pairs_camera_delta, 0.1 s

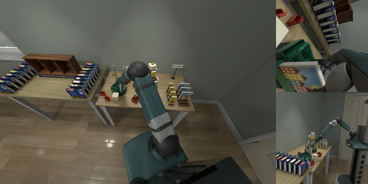R -170 -102 991, 22 14 97, -87 -42 26, 48, tips 15 15 125, 21 78 126, 4 78 126. Base. Head -19 50. Camera 873, 0 -64 -77

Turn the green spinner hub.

position x=+0 y=-2 z=-2 grip=+1 thumb thumb_x=+0 thumb_y=+0 thumb_z=+0 index index_x=+0 index_y=+0 index_z=+0 middle middle_x=+0 middle_y=+0 middle_z=+0 | base forward=+0 left=+0 turn_left=+0.0 | head pan=-0.1 tilt=+0.0
